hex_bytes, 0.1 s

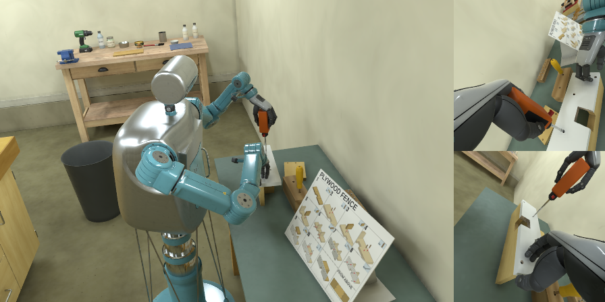R 76 923 1439, 1 100 2, 40 -2 92, 40, tips 15 19 124, 21 75 125, 4 74 125. L 112 770 1664, 4 100 -1, -89 4 45, 35, tips 18 -20 124, 18 -71 125, 4 -69 125. Base. Camera 1055, -4 47 88, 100 8 0

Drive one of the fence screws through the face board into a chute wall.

80080080080080080090B800800800800800800800800800800803806800800800CD78057FC7F28088107F17FA80A7F1800800800
